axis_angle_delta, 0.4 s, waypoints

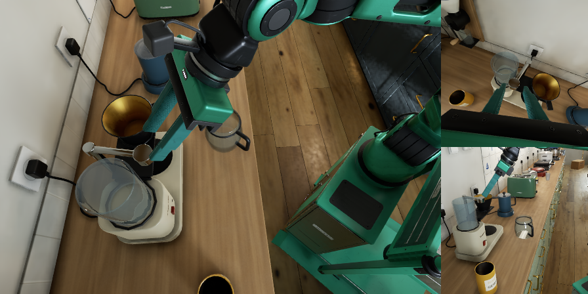R 669 482 323, 31 53 -79, 87 -50 0, 48. Camera 445 554 697, 31 -33 -89, -75 -66 -2

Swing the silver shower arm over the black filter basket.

position: 0.6 0.9 -1.5; rotation: 0.82 0.56 0.08 0.6
